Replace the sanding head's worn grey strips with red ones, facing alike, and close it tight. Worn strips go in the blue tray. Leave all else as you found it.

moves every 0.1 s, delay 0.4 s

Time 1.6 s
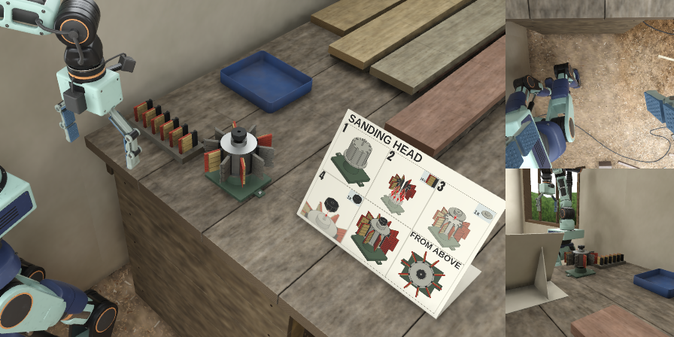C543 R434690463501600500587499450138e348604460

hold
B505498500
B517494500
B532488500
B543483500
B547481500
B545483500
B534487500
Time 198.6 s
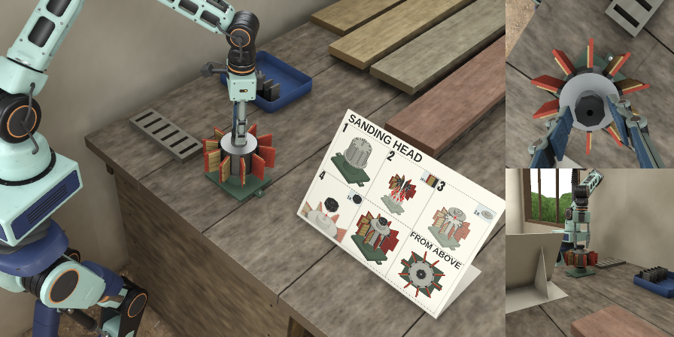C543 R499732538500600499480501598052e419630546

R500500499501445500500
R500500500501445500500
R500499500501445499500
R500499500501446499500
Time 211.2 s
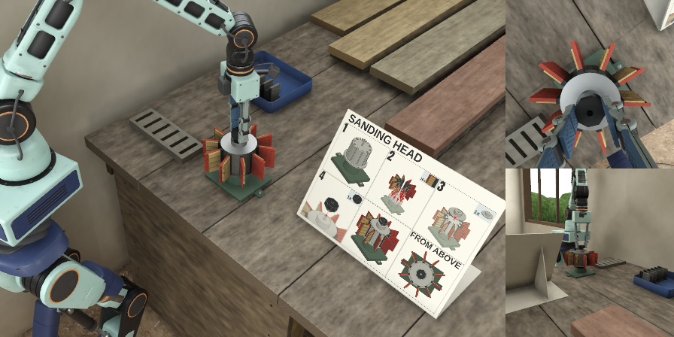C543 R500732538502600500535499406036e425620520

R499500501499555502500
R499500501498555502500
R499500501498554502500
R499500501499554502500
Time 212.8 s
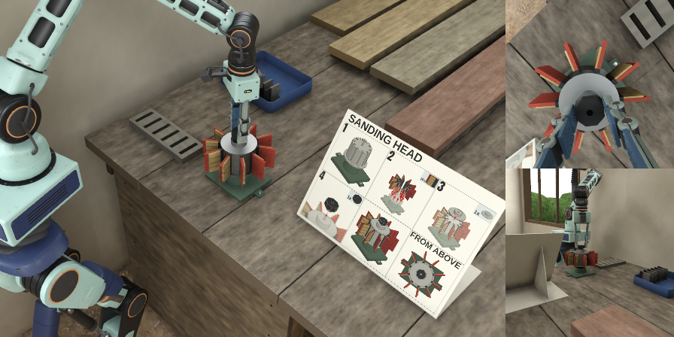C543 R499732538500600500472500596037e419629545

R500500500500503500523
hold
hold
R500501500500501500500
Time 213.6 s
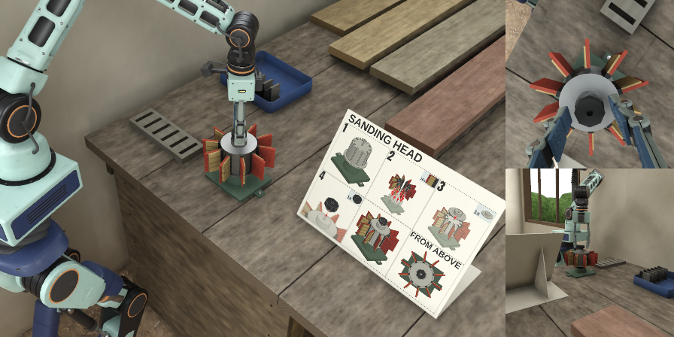C543 R499732538500600500492500600061e419630547

R500479500
R500469500
R500463501
R500463501
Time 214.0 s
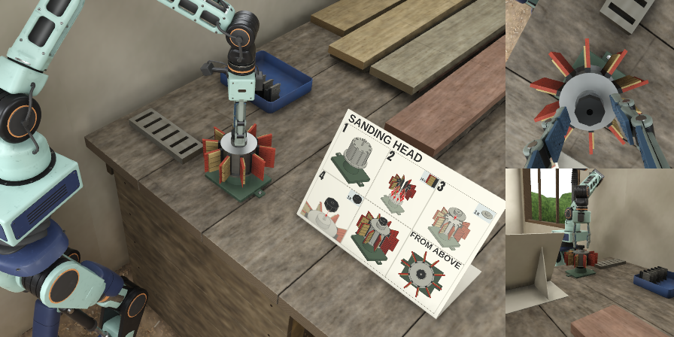C543 R499731538500600500492500600060e419630547

R500470501
R501480499
R501489500
hold
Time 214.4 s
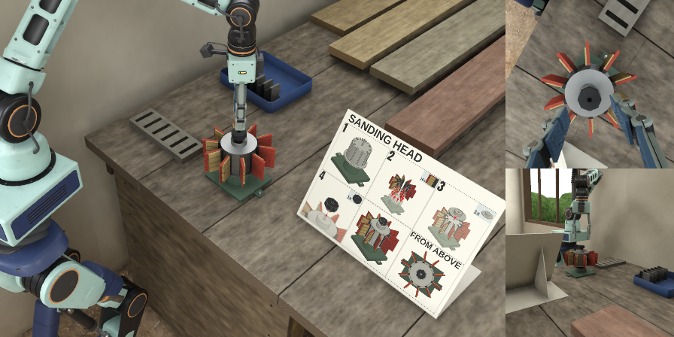C543 R499717538500600500493500600060e415626544

R500499500
hold
hold
hold
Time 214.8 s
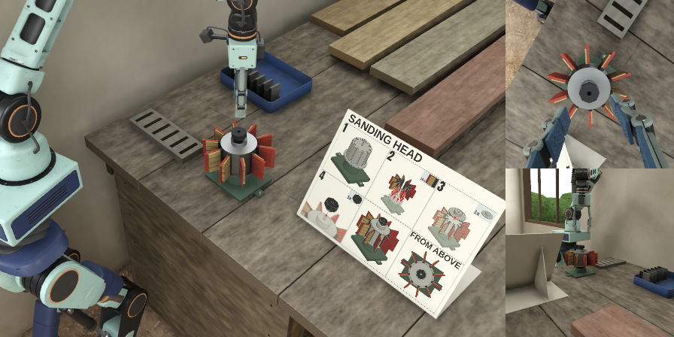C543 R499710538500600500493500600060e414624542

hold
hold
hold
hold
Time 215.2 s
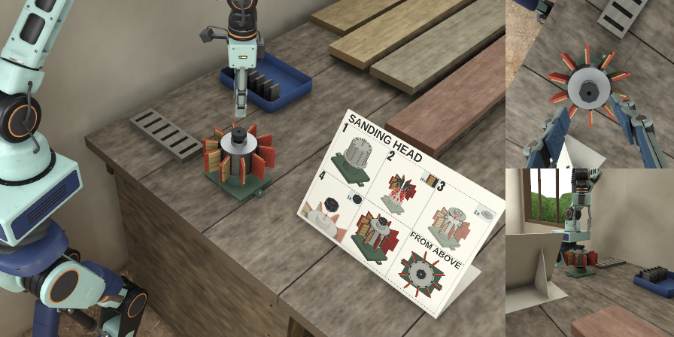C543 R499710538500600500493500600060e414624542

hold
hold
hold
hold
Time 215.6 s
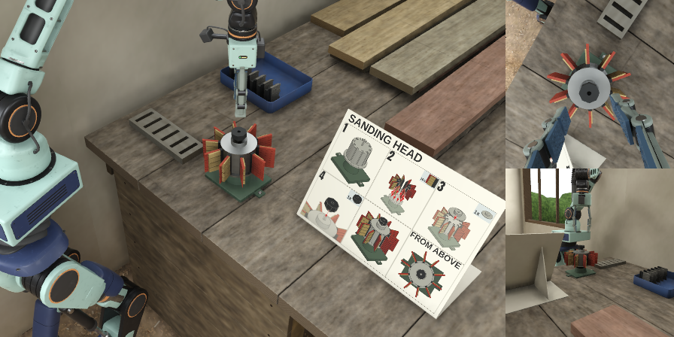C543 R499710538500600500493500600060e414624542

done
